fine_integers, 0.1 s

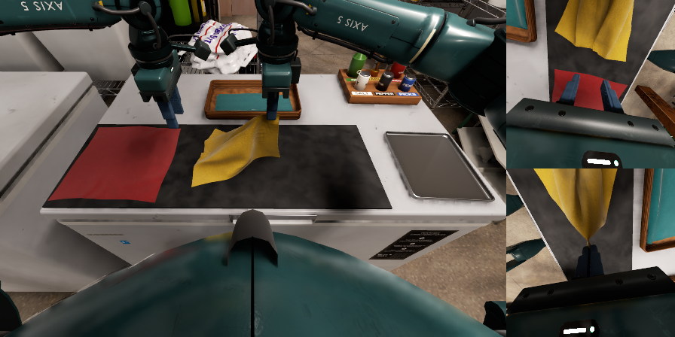R 491 -41 988, 0 0 -100, 100 -1 0, 2. L 494 172 978, 0 0 -100, -100 2 0, 40. Base. Head 0 52. Camera 104 0 1287, 61 0 -79, 0 -100 0
49113,-4085,98823,22354,22048,-53,193,49434,17242,97827,21972,-22440,-6,4004,0,0,0,-17,9088

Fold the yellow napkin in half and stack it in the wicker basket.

49165,-4593,98104,22351,22053,-66,0,49442,16614,96598,21894,-22469,36,4148,6,1,0,-6,9085
